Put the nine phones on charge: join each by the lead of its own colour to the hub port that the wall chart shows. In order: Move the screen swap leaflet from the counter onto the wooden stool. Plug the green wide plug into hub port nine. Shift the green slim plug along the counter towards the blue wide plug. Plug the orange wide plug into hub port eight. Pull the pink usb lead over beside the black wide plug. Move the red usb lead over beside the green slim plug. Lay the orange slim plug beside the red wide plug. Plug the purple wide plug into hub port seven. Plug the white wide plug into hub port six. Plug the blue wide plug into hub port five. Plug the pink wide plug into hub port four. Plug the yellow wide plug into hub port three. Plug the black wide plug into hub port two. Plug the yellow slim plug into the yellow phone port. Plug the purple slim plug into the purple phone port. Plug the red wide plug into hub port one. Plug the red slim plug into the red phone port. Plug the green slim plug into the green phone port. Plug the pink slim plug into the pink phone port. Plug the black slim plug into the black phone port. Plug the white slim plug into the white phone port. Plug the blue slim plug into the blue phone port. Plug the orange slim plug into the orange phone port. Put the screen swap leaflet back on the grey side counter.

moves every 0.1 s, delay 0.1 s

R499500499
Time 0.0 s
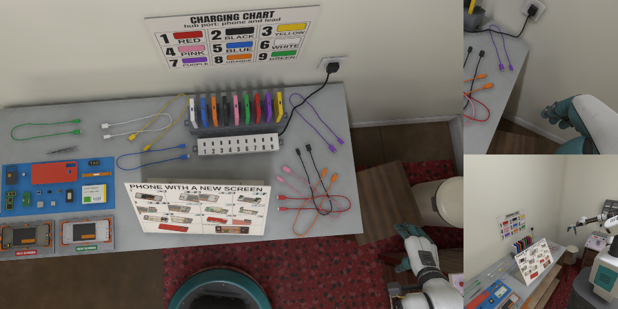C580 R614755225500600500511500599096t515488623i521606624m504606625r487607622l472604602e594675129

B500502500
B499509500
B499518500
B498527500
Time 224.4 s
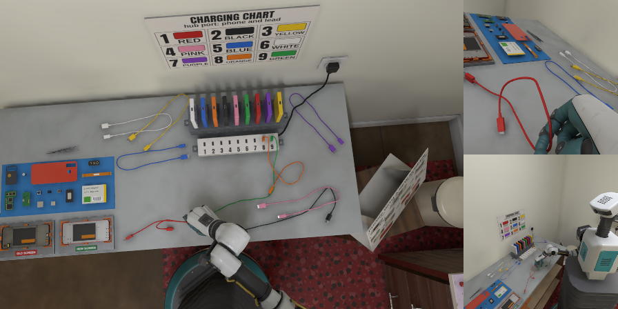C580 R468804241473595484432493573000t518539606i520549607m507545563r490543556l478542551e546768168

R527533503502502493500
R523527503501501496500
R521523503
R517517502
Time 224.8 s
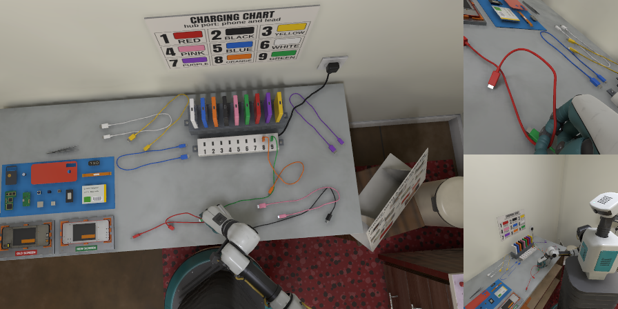C580 R478814242480597486433497575000t518539606i520549607m507545563r490543556l478542551e551766167

R512512501
R505506500
hold
hold
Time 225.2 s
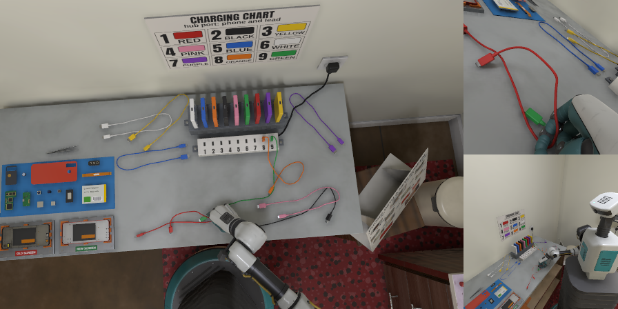C580 R483818243480597486433497575000t518539606i520549607m507545563r490543556l478542551e556763168

hold
hold
hold
hold
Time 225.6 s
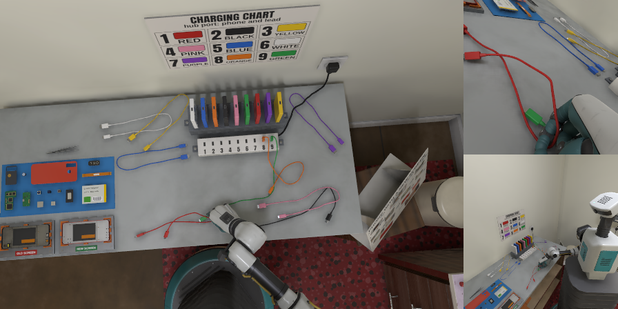C580 R483818243480597486434497575000t518539606i520549607m507545563r490543556l478542551e556763168

hold
hold
hold
hold
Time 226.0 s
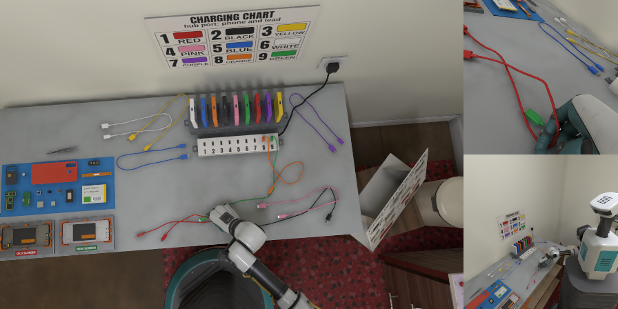C580 R483818243480597486434497575000t518539606i520549607m507545563r490543556l478542551e556763168

hold
hold
hold
hold
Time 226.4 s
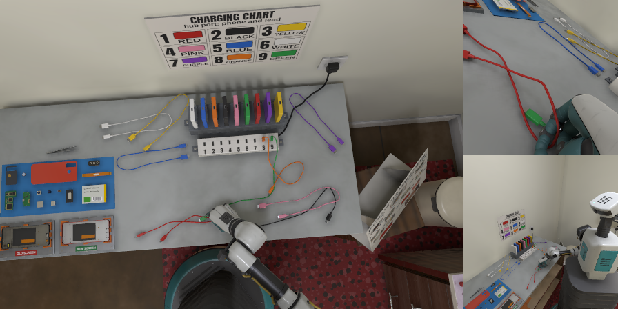C580 R483818243480597486434497575000t518539606i520549607m507545563r490543556l478542551e556763168

hold
R499499499
R499497499t501506498i501497496m500499503r500499502l500499501
Rt500493500i499512500m500498507r500499503l501497503
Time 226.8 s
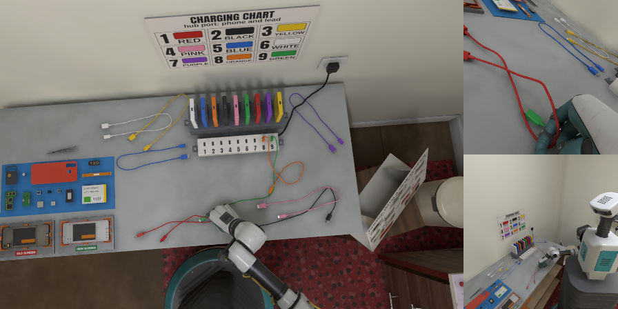C580 R483818243480597486434497575000t518539606i520549607m507545563r490543556l478542551e556763168

R499499500t499485500i498521501m499499507r500498508l501498507
R498495502t499483501i497521501m499500506r500499505
R496489504t499488502i497513501m500500506l500500504
R495485504t500495500i498505500r500500502l500500502
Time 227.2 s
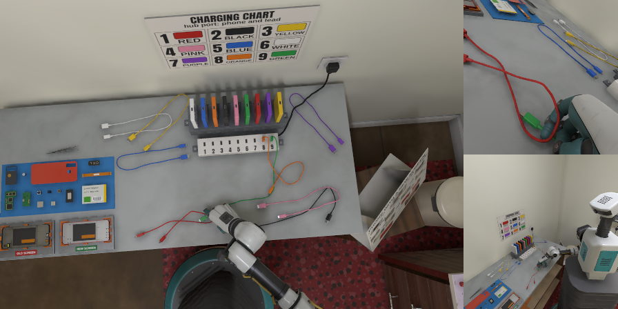C580 R482815243480597486434497575017t517525606i518569608m506544571r490541563l479539558e557762168

R495482504t501505500i500495500r500499503
R496476503t501505499r500499503
R498471505499499500500
R506477509495494500500t500502500i500496500
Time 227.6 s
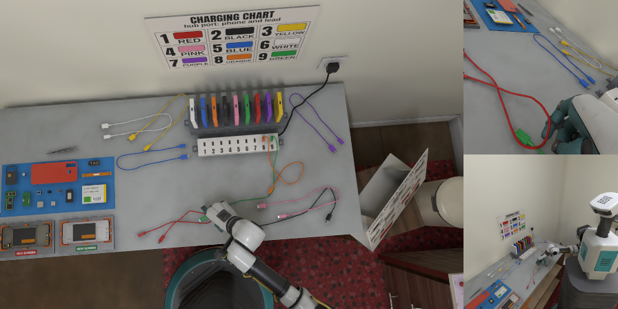C580 R481806245480597486433497575013t517527607i518567608m507543574r490540566l479539559e559761172

R515487515491490500500
R527497519488488499500t500501500
R537502521487488499500t500499499i500498499
R544504521488490500500t500503498i501494498m500500498r500500498l500500499
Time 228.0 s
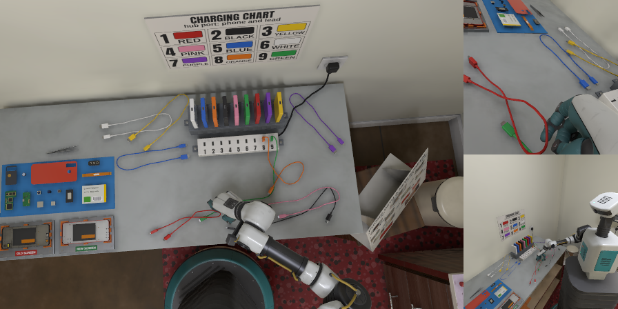C580 R490801251484594470423507564010t517529607i518564608m507543574r490540566l479539559e571744191

R548504520490493501500t500501500i500499500m499500500r499500500l500500501
R551503519492494502500t500501501i500502501r500500501
R556501520493495503500m500500501r500500501l500500501
R561498523495496505500
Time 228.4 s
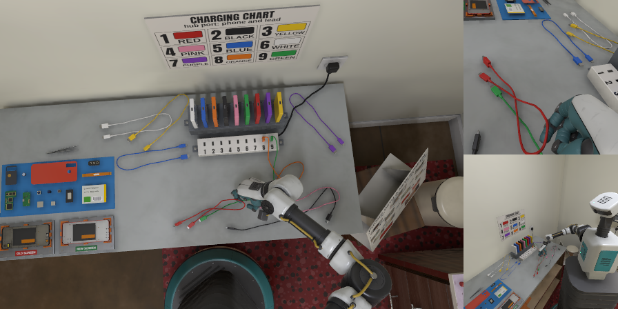C580 R511803259486589457417513554008t517530606i518563608m506543574r490540566l478539560e577724206

R559494531500499507500
R553493538504501508500
R537502534506502508500
R521514524506503507500
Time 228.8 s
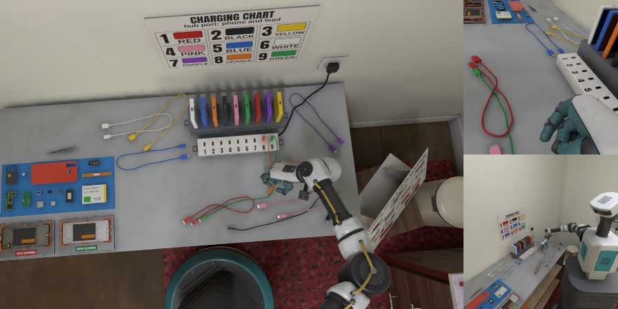C580 R535800273477588458416504554009t517530607i518564608m506543574r490540566l478539560e575720211

R506520509504502504500
R497520498
R496513495
R498505497
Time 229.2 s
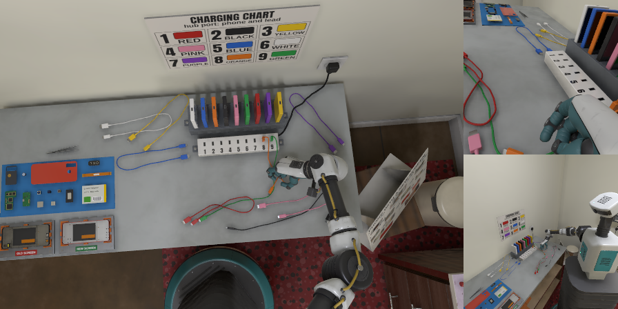C580 R537807276472588462417497555009t517530607i518564608m506543574r490540566l478539560e569731212

hold
hold
R495508495499500500500
R491516490499499501500
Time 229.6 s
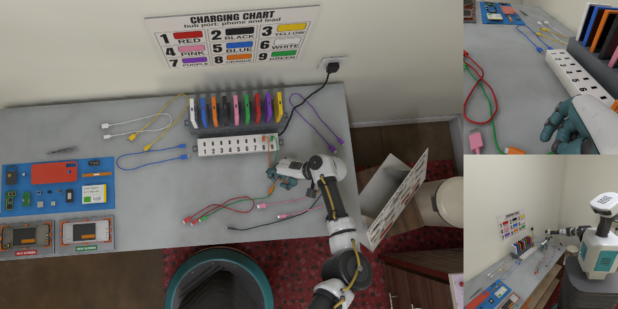C580 R537808276472588462417497555009t517530607i518564608m506543574r490540566l478539560e568731212

R489519489499499501500
R491517490499499501500
R493514492
R495511494
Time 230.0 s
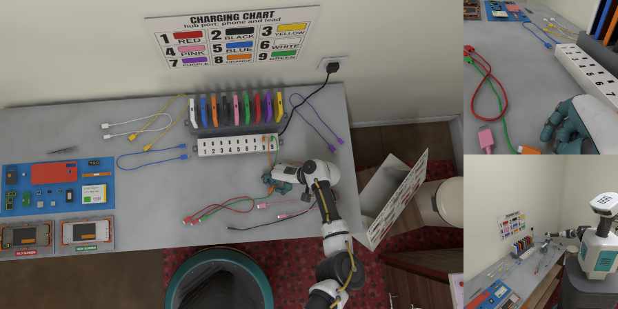C580 R533815271471587460416497554009t517530607i518564608m506543574r490540566l478539560e566736210

R496509495
R498507496
R499504498
hold
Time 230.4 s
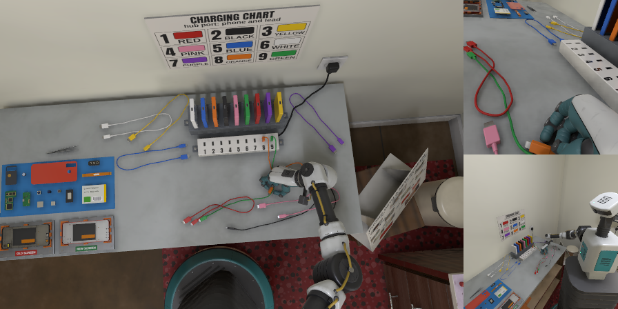C580 R532818270471587461416497554009t517530607i518564608m506543574r490540566l478539560e565739209

Rl501500500
Rt500505500i500495500
hold
Ri500495500
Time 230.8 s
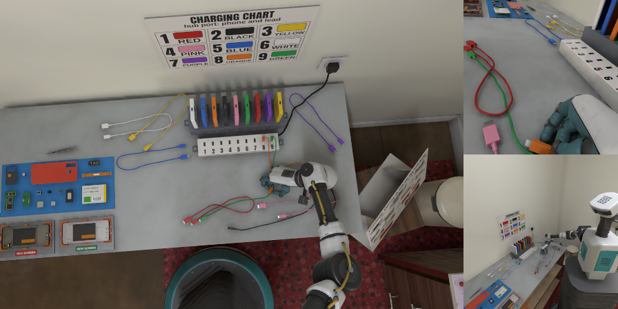C580 R532818270471587461416497554006t517532607i518562608m506543574r490540566l479539560e565739209

Rt500502500i501495500
Ri501495500
Rt500502500i501494500
R499501499t500503499i500494499
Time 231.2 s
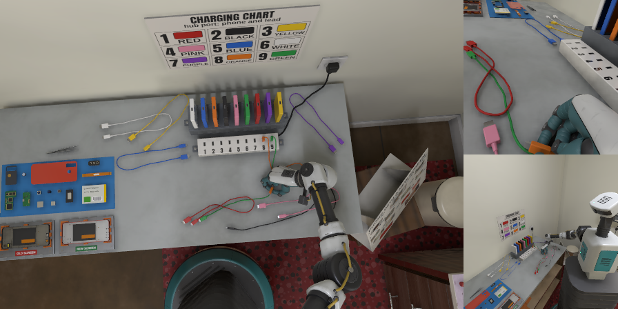C580 R532818270471587461416497554000t517535607i519556608m506543574r490540566l479539560e565739209

Rt500502498i500497498
Rt501507496i502492495m500500497r500500498l500500498
Rt502512493i503489492r500500497
Rt502513493i502488493m500500497r500500497l501500497
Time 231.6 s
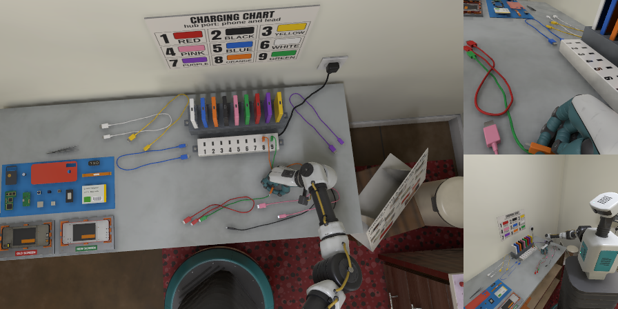C580 R532818270471587461416497554000t517535606i520553607m506543573r490540565l479539559e565739209

Rm500500497r500500497
Rm500500497r500500497l501500497
Rt501513493m500500497r500500497
Rm500500497r500500497l500500498
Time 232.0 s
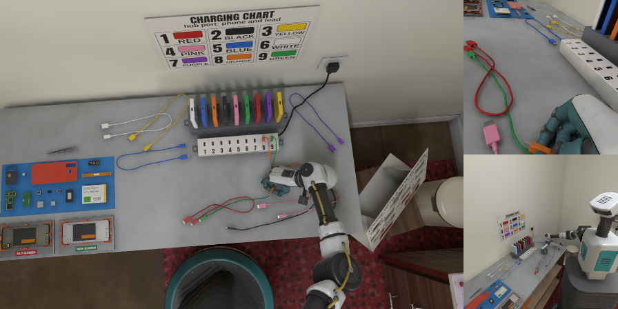C580 R532818270471587461416497554000t518535606i520553608m507543569r490540561l479539556e565739209

Rm500500497r500500497l500500498
hold
Rm500500497r500501498l500501498
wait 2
Rm500501499r499501499l500501499
R500501499
hold
Rm500501500r500501499l500501499
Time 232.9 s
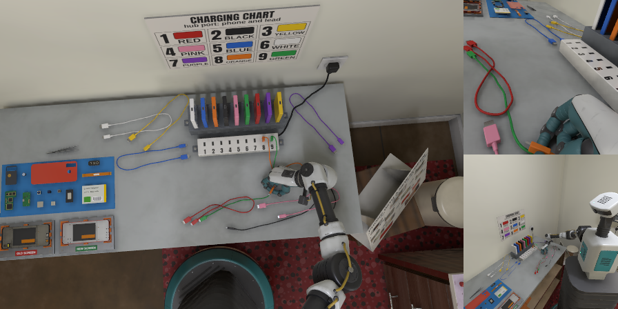C580 R532818270471587461416497554000t518536606i520553608m507544563r490541557l478542551e565739209

hold
R499497499
R498491499
R495483500499501499500
R489475502500503500500
R485474502500504500500
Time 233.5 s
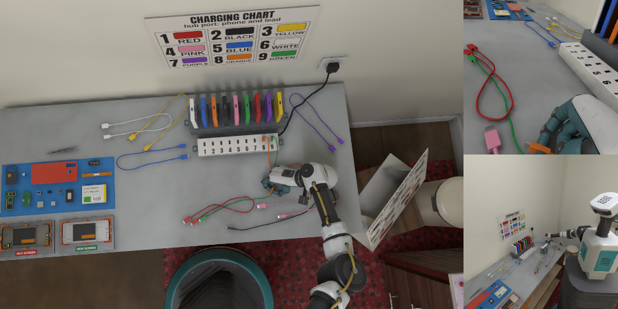C580 R531813270471587460417498555000t518536606i519553608m507545563r490542556l478542551e570733209

R485477501500503500500
R489484501500502500500
R495493501
R498499500
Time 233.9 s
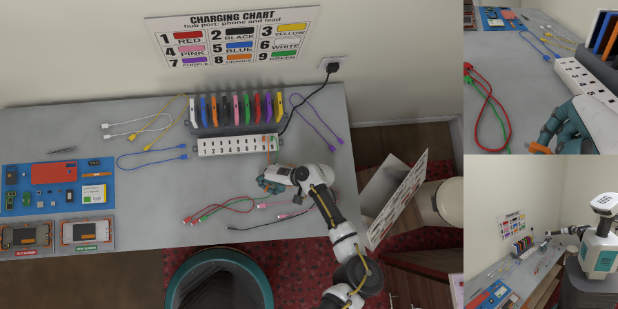C580 R526805271470587462419498558000t518536606i519553608m507545563r490542556l478542551e574726209

hold
hold
R488496500500502500500
R474492500500503500500
